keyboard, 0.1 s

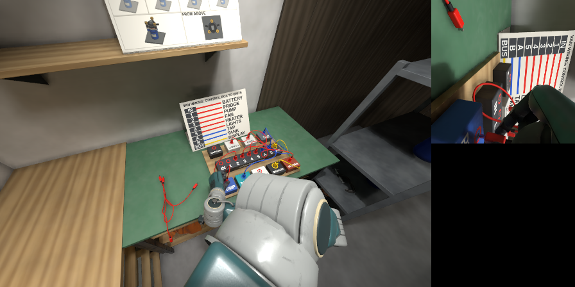R 48 630 314, 62 62 48, -57 -6 82, 1, tips 15 35 125, 16 56 126, 6 45 63, -10 43 56, -22 42 51. Base. Head -54 49. Camera 1521, 0 76 65, 100 0 0

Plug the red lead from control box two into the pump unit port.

> f2 x1
